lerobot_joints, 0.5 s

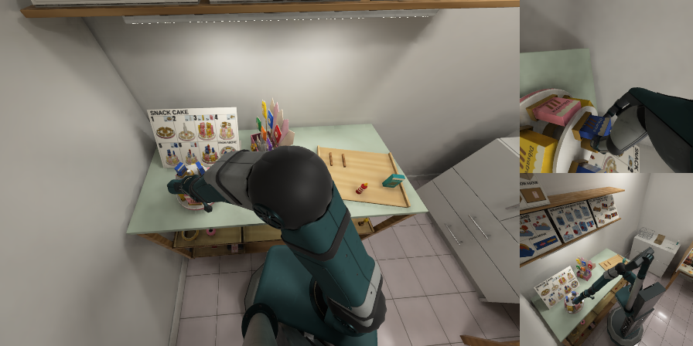R joints -73 30 113 -19 -58, 259 590 171, 63 31 -71, -44 90 1, 22, tips 15 20 125, 15 71 125, 7 44 66. Torso joints 671. Base. Head 18 56. Camera 8 195 771, 53 17 -83, 31 -95 0
{"j1.pos": -73.3, "j2.pos": 30.2, "j3.pos": 112.7, "j4.pos": -18.6, "j5.pos": -57.8, "grip.pos": 23, "thumb_x.pos": 15.1, "thumb_y.pos": 20.3, "thumb_z.pos": 124.5, "index_x.pos": 14.9, "index_y.pos": 71.3, "index_z.pos": 125.1, "middle_x.pos": 6.6, "middle_y.pos": 43.8, "middle_z.pos": 66.3, "t1.pos": 671.4, "forward.pos": 0.0, "left.pos": 0.0, "turn_left.pos": 0.0, "pan.pos": 18.1, "tilt.pos": 55.8}

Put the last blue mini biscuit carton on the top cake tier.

{"j1.pos": -73.2, "j2.pos": 28.7, "j3.pos": 113.2, "j4.pos": -18.7, "j5.pos": -57.8, "grip.pos": 8, "thumb_x.pos": 15.6, "thumb_y.pos": 25.4, "thumb_z.pos": 124.0, "index_x.pos": 15.4, "index_y.pos": 66.5, "index_z.pos": 124.3, "middle_x.pos": 6.6, "middle_y.pos": 43.8, "middle_z.pos": 67.0, "t1.pos": 671.3, "forward.pos": 0.1, "left.pos": 0.0, "turn_left.pos": 0.0, "pan.pos": 18.0, "tilt.pos": 55.7}
